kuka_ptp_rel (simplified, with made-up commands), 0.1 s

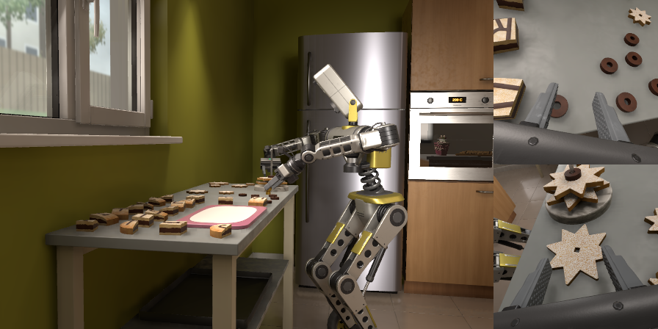R joints 85 110 -101 100 -31 76 -101, 285 -409 884, 25 81 -53, 96 -29 0, 66. L joints 98 64 -110 98 -62 30 -35, 544 223 886, 50 -59 -63, -77 -64 0, 47. Torso joints 320. Base. Camera 1254 1985 1072, -33 -94 -5, -95 33 1

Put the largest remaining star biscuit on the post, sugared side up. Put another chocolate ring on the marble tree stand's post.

R: PTP_REL {A1 0.00, A2 0.04, A3 0.02, A4 0.05, A5 -0.01, A6 -0.01, A7 0.02}
L: PTP_REL {A1 -0.07, A2 0.32, A3 0.06, A4 -0.63, A5 0.01, A6 0.16, A7 0.40}
